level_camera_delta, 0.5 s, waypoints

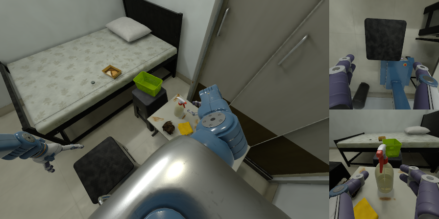R 232 786 509, -79 28 55, 57 1 82, 70, tips 0 -44 146, 12 43 147, -12 43 147. L -490 633 101, 0 100 0, 71 0 71, 126, tips 0 75 145, 12 -74 147, -12 -74 147. Camera 1488, 1 85 52, 100 -1 0

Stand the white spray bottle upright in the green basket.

R441515537504500504501t500500500i500500500m500500501 L500500500500500500500
